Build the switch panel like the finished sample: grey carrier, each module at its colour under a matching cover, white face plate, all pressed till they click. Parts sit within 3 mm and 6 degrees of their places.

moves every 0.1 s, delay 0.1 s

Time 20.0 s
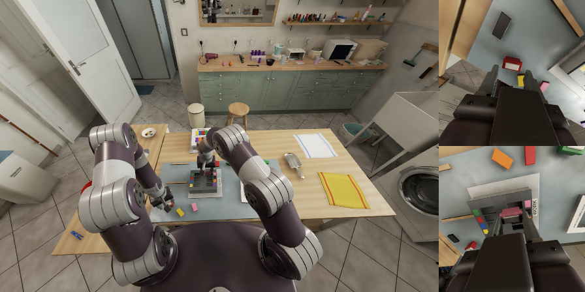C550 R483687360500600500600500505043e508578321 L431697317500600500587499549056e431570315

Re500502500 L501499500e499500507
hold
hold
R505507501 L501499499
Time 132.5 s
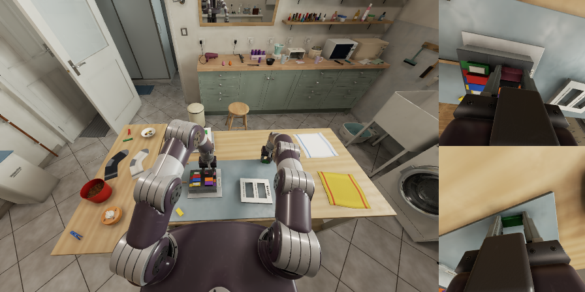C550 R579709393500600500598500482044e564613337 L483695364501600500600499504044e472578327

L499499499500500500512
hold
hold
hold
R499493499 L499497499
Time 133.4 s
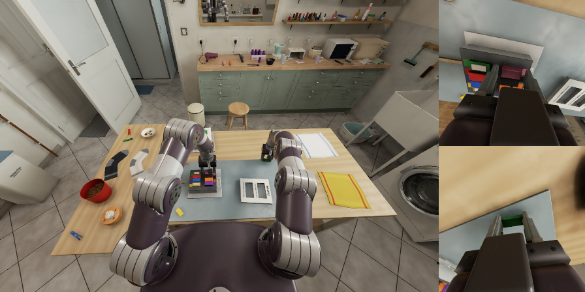C550 R578702392500600500599500483044e563606336 L483692364500600500600500503056e471575326

R453470486499497500500 L485490479500507500500
R442482483499496500500 L479499472500510500500
R437490482499496501500 L476502468500513500500
R436494482499497501500 L476502467500514500500
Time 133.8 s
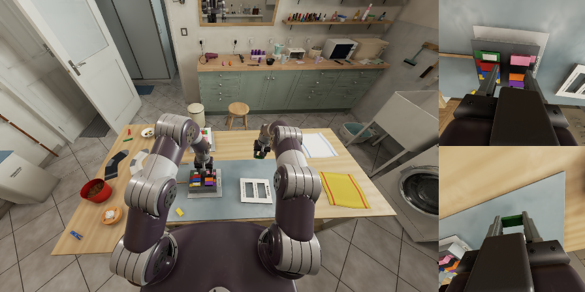C550 R560689388501600501599499488044e553588333 L477687356500600500600500492056e468568322

R437495482500497501500 L477502467500515500500
R437495482500496501500 L477503466499516500500
R437495481499496501500 L477503466499516500500
R437494482500496501500 L477502467500515500500
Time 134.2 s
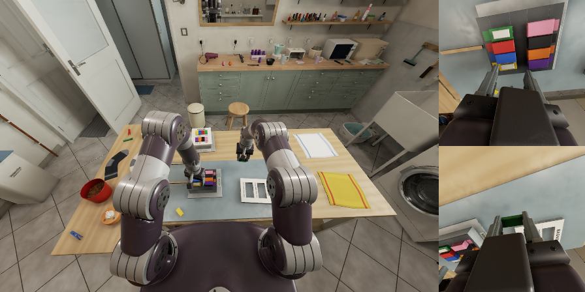C550 R533687381501600501600499493044e538581330 L467688342501600500595499469056e463564319

R436495482500496501500 L477502467500515500500
R436495481499496501500e480499495 L478502467500515500500e484499491
R437495482499496501500 L478502467499515500500
R437495482500496500500 L478503467499513500500
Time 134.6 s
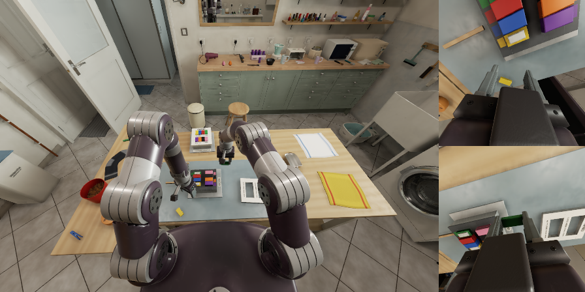C550 R505684373500600500600500499044e522579325 L457688328500600501585500448056e457561316

R437494481500497500500 L478503468500511500500
R442495483500498501500 L481504471500509500500
R452497486500498501500 L484505477500505500500
R463501489 L489507484500503500500
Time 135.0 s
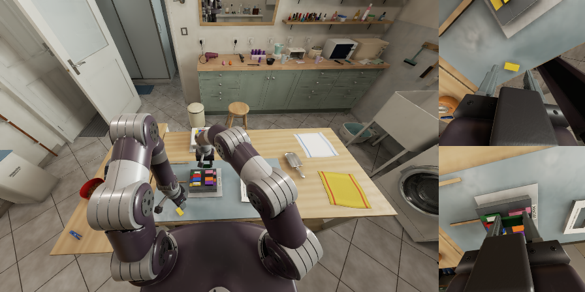C550 R479681366501600500600499503044e508580320 L448689314501600500575500434056e448562314

R475508492 L495509490
R486511495 L499509496
R495512497 L501507498
R500508499 L501503499e510506438
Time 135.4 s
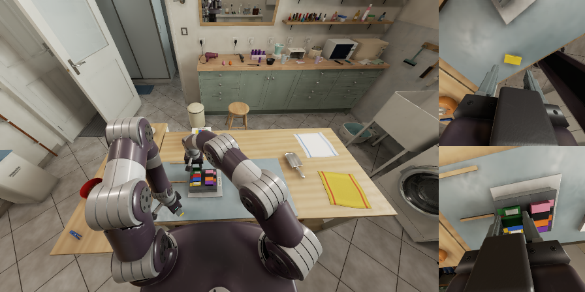C550 R467684363501600500600499504044e501585319 L445693309501600500573499432056e444566316

R501503499 Le510503436
R501500499 Le510502436
Le510502436
Le510502436
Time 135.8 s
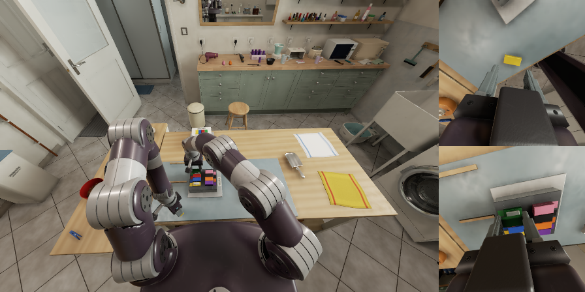C550 R466686363500600500600500504044e501587319 L444694309501600500573500432056e444567317

Le510502436
Le510502436
Le510502436
Le510502436
Le510502436
Le510502436
Le510502436
Le510502436
Le510502436
R502499499 Le510502436
R503499499 Le510502436
Le510502436
Le510502436
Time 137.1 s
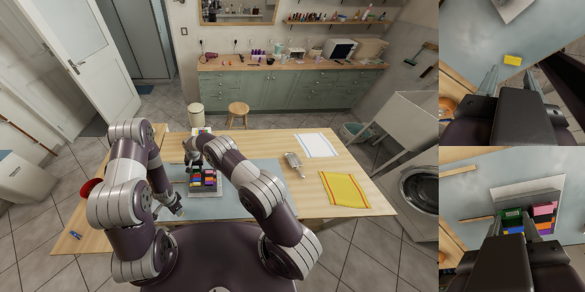C550 R467686363500600500600500504044e501587319 L444694309501600500573500432056e444567317

Le510502436
Le510502436
Le510502436
Le510502436
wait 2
R501505501 L501503499e500505509
R501511502e499503503 L501507499e500509510
R501513501 L501511500
R501511499 L501513500500501500500
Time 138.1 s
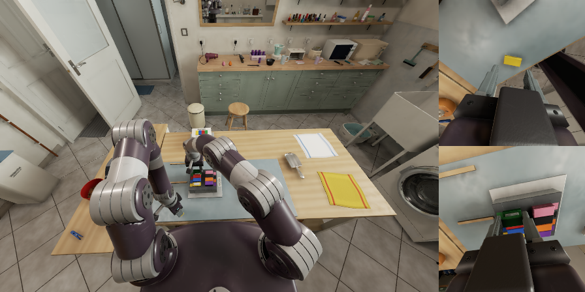C550 R467690364501600500600499504044e500590320 L444698309500600500573500432056e443571319

R500505497500500501500 L501513499500502501500
R500502495 L502514498
R500500499 L502513499
R500500502 L501510499
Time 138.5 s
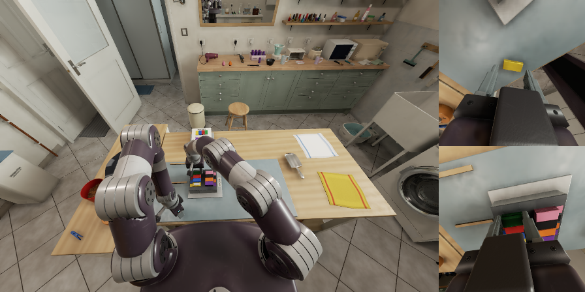C550 R467694363500600501600500504044e500592320 L445704309500600500572500431056e444578322

R502500501 L500508499
R505500499 L500507499
R503501499 L501505500
R501501499 L501502500
